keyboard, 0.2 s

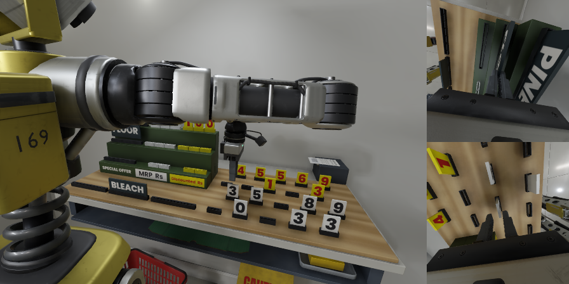R 73 296 630, 0 100 0, -27 0 -96, 22. L -362 186 875, 1 100 3, 28 -4 96, 5. Base. Camera 399, 1 28 96, 100 -2 0

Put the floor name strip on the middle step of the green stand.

R> f7 s3 L> x5
